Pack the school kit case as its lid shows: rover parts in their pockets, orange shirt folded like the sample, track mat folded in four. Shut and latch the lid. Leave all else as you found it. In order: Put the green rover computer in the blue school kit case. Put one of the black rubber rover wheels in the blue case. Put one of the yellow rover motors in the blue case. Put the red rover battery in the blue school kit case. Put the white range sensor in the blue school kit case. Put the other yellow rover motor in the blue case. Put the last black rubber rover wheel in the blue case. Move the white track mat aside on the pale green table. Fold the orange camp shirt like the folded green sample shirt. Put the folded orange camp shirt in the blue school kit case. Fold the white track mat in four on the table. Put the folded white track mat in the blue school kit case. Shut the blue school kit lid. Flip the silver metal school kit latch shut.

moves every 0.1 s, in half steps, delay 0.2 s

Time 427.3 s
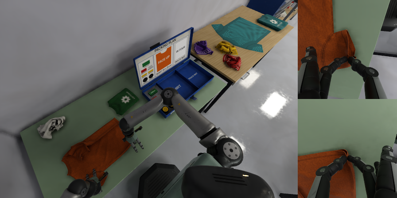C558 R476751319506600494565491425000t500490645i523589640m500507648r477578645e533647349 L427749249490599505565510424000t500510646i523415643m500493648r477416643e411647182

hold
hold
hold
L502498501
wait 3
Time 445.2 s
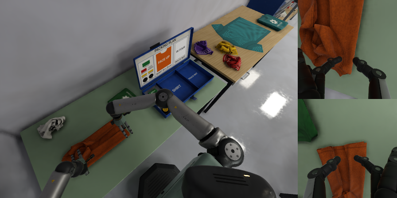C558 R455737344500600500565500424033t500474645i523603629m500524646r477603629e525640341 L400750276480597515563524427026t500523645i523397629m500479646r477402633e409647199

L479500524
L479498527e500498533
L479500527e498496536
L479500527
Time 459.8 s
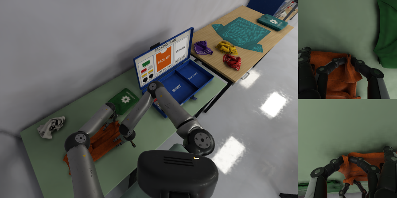C558 R462757329477594525424499434012t500483643i523592637m500512644r477592638e515652363 L433758359487598512576502566008t500516643i523407637m500490643r477408637e428648287

R495504496t500500501m500501501 L495504494t500500501i500495496m500499502r500495496
Rt500508497i500498502m500489496r500499501 L495504494t500495499i500502502m500506499r500501500
R496504495t500516494i500494505m500480491r500494505 L495504494t500488496i500506505m500515494r500504504
R495504494t500518493i500493505m500478489r500494505 L495504494t500482493m500522489r500506505
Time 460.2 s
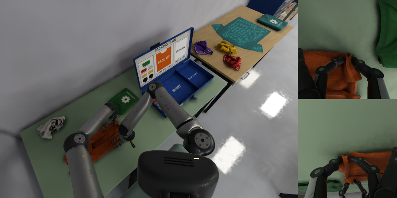C558 R462757329477594525424499435011t500482644i523602630m500510644r477601630e514652363 L433758359487598512576501565010t500517644i523398630m500490644r477399631e427648287

Rt500515494i500494505r500494505 L495502494t500483493i500506505m500521489r500506505
R498502493i500493505m500482491r500494505 L496502492i500507505r500506505
R498502493i500493505r500493505 Lt500484493r500505504
R496502495i500493504 L496502495i500506504r500504503
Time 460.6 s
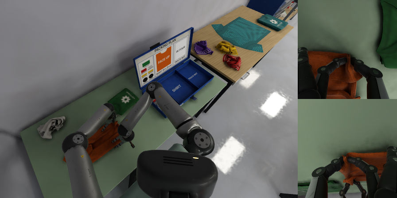C558 R461757328477594525424499434002t500487643i523594637m500506643r477594636e513653362 L432758358488598512575501566003t500514644i523406637m500494643r477407637e426648286

R496502495t500515494i500494504m500481490 L495502494i500506504
R496504495i500494503r500496502 L495502494i500506503
R496504495i500495503r500496502 Li500504502
Rr500496502 Li500503501
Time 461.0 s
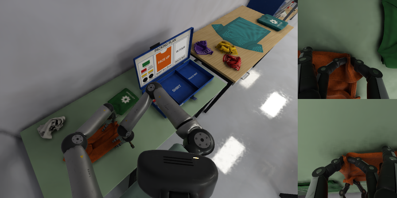C558 R460757328477594525425499434002t500487643i523586641m500506643r477588640e512653362 L431758357487598512576501566003t500514644i523414642m500494643r477410640e426648286

Ri500496502r500495502 L498502496i500504502
Rr500495502 Li500504502
Rr500495502 L498504496i500504502
Ri500496502r500496502 Li500503501
hold
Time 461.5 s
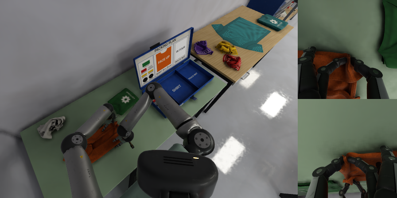C558 R460757327477594525425499434002t500487643i523584643m500506643r477579644e512653362 L431758357487598512576501566003t500514644i523421645m500494643r477410640e426648286

R501502498i500496502 Li500502500
hold
hold
Rt500515493i500496502m500480490
hold
hold
hold
Rt500516493
R501504498
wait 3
R500500497 L498500496
R498488493 L493486492
R494472491m500479489 L490470490
